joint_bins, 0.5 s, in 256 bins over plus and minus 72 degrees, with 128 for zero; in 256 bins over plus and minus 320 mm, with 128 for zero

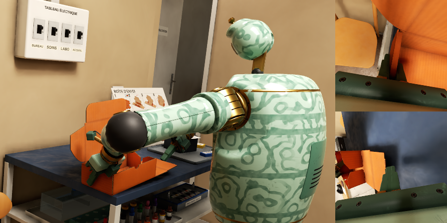R joints 75 52 -88 124 -126 49 -124, 429 -72 921, 23 64 -74, 16 -77 -62, 0. L joints 62 79 -78 132 56 -64 85, 445 306 904, 57 -11 -81, -4 -99 10, 9. Torso joints 314. Base. Camera -373 1201 1317, 53 -84 -14, -83 -55 12

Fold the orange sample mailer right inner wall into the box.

127 121 128 126 121 131 134 0 127 130 128 128 128 133 126 0 128 128 128 128
